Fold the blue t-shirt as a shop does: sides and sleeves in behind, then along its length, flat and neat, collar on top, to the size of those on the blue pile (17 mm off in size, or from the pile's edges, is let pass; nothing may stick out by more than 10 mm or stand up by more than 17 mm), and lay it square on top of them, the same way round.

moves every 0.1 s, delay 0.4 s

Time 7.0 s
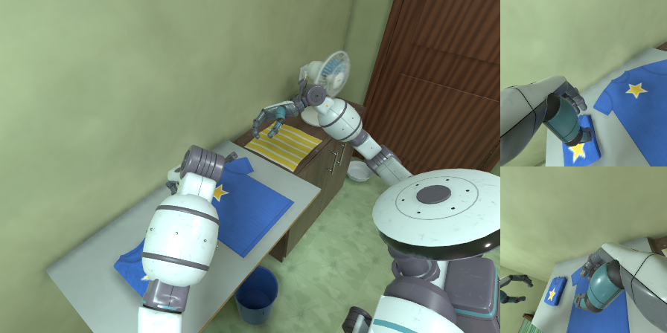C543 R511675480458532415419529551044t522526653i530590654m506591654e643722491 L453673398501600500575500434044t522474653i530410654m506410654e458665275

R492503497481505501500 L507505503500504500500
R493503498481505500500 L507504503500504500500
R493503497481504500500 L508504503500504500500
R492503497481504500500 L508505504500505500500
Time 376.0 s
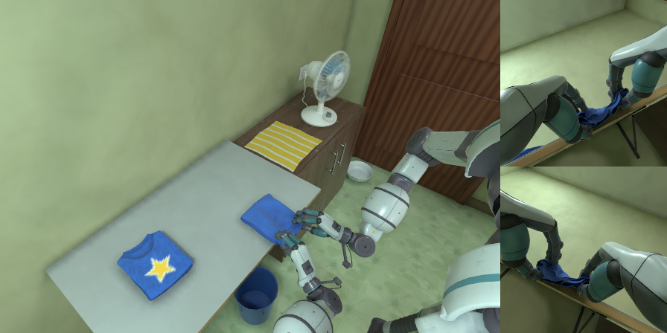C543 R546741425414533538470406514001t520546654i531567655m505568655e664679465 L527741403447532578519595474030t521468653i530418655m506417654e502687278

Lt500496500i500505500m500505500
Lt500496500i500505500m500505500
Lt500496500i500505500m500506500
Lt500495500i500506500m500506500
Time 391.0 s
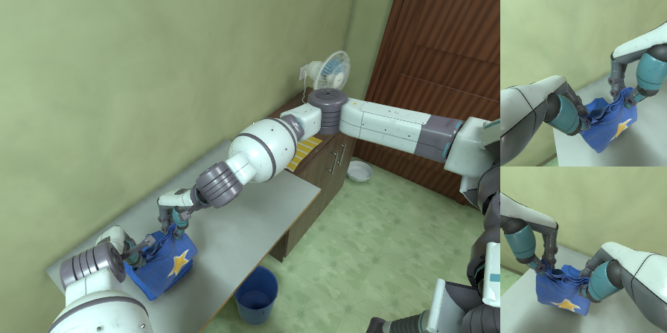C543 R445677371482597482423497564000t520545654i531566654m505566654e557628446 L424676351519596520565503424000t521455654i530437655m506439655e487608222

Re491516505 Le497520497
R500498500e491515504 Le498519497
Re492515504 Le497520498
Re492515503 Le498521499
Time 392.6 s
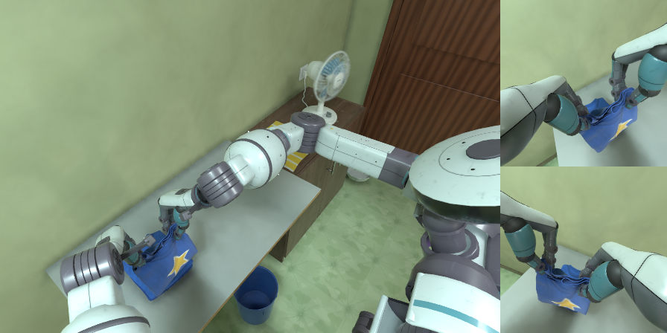C543 R446677371482597482423498564000t520545654i531566654m505566654e544653452 L424676350519596520565503424000t521455654i530437655m506439655e483640219

Re496509499 Le497515503
R500501500e497508499 Le498512503
Re497506500 Le498509502
L500502500e498509502
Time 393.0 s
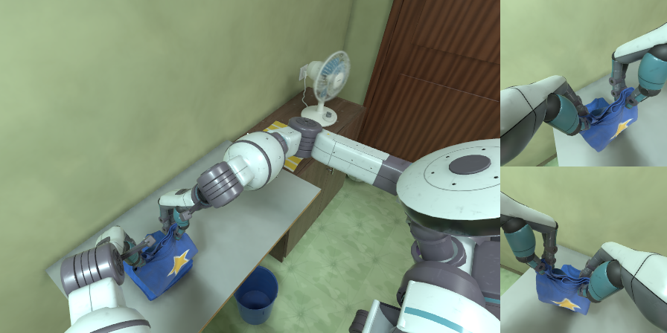C543 R446677371482597482423498564000t520545654i531566654m505566654e542658452 L425676350519596520565503424000t521455654i530437655m506439655e482647220

Re498506500 Le498508502
R500499500
Re499505500 Le499505502
hold
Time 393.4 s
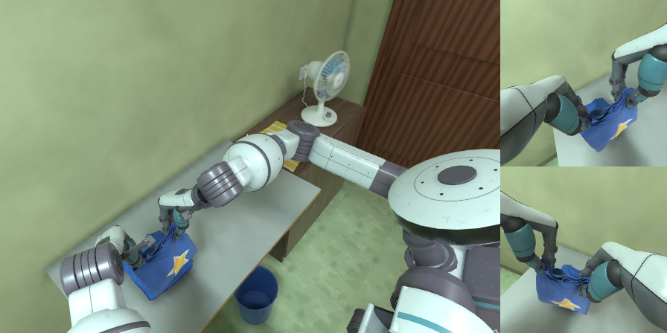C543 R446677371482597482423497564000t520545654i531566654m505566654e541661451 L425676350519596520565503424000t521455654i530437655m506439655e481653221

R500502500
R500500500
hold
hold
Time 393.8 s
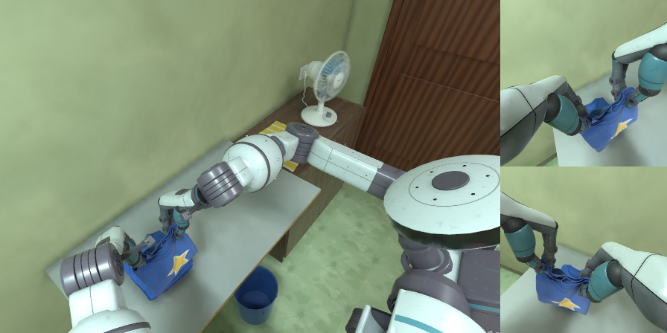C543 R446677371482597482423497564000t520545654i531566654m505566654e540663451 L425676350519596520565503424000t521455654i530437655m506439655e480655221

hold
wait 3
R500501500e500497500 L499502500
R499503500e502491502 L499503500
R498504499e503490503 L498505499
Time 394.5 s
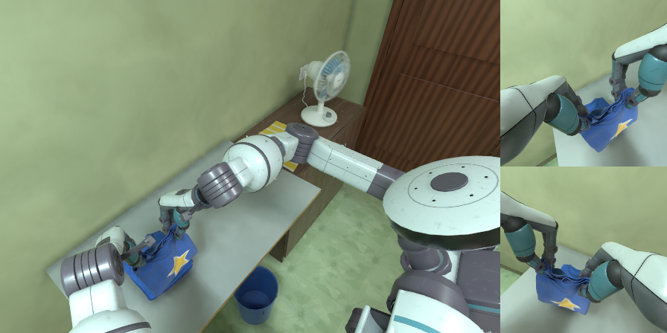C543 R446677371482597482423498564000t520545654i531566654m505566654e540663451 L425676350519596520565503424000t521455654i530437655m506439655e480656221

R498505499e503492503 L498506499
R498508499e501498501 L497508499
R497509499 L497509499
R496510500 L497509500
R496509500 L497510500
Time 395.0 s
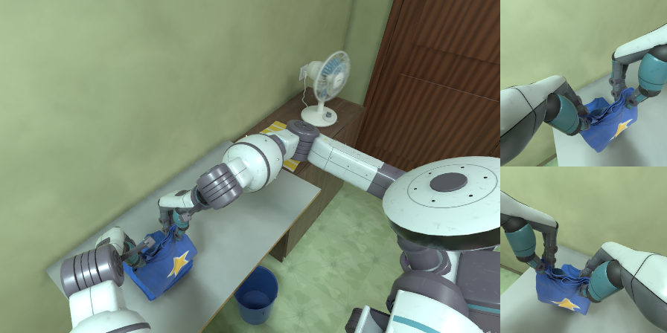C543 R445678371482597483423497564000t520545654i531566654m505566654e541660452 L424677350519596519565503424000t521455654i530437655m506439655e480656221

R497509500 L497509500
R497508501 L497508501
R497508502 L496507502499500500500
R496507504499500499500 L496507503
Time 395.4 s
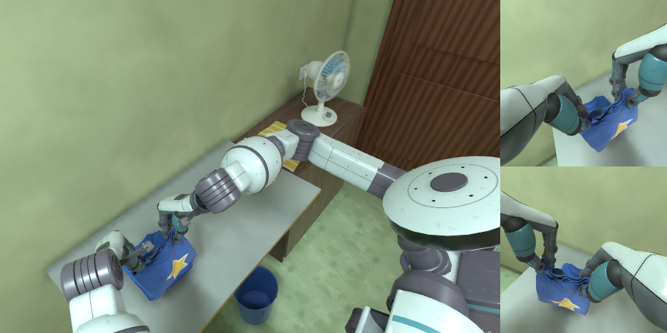C543 R444682370482597483423498564000t520545654i531566654m505566654e541661452 L423681350519596519565503424000t521455654i530437655m506439655e480657221

R495507505498500498500 L495507505498500499500
R494506506497500497500 L494507506497499498500
R493506506497500497500 L493507506497499497500
R492507507497500497500 L493507506497500497500
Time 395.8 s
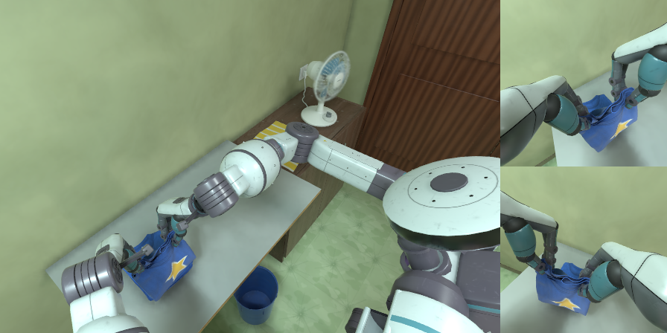C543 R443685371482597483423498564000t520545654i531566654m505566654e540663452 L421684350519596519565502424000t521455654i530437655m506439655e480658221

R492507507497500497500 L492507507497500497500
R492507508497500497500e502503503 L492508508497500497500
R492507508496500497500 L491508509496500496500e491497516
R491508509496500496500 L491509509496500496500e491495517
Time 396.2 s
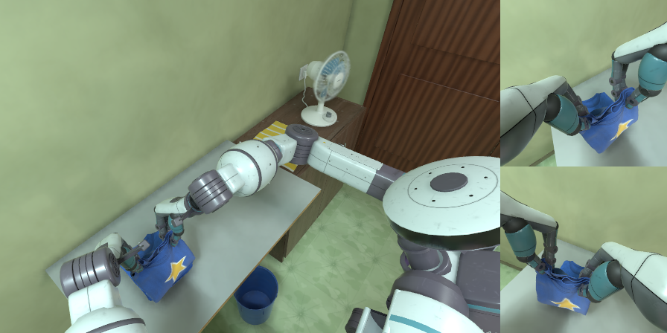C543 R440688373486597479423503564000t520545654i531566654m505566654e541666452 L419687353522596516565498424000t521455654i530437655m506439655e477658225

R490508509496500496500 L491508509496500496500
R491510509496500496500 L491510508496500496500
R491510510496500496500 L490510509496500497500
R490511510496500496500 L490512510495500497500
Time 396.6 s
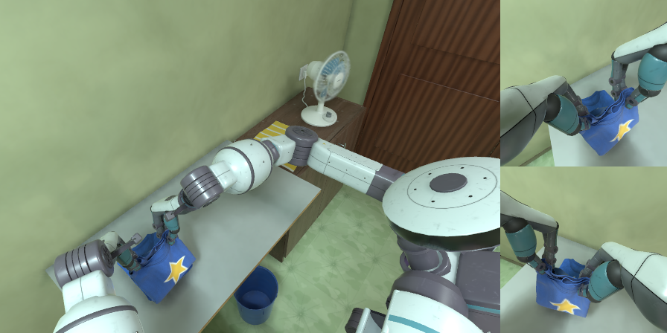C543 R437691376491596474424510564000t520545654i531566654m505566654e541667452 L416691356527596511565491424000t521455654i530437655m506439655e473657232

R490512510496500496500 L490512510495500496500
R490512510496500496500 L490512510496500496500
R491511510496500497500 L491511509496500497500
R491510509496500497500 L492510508496500497500
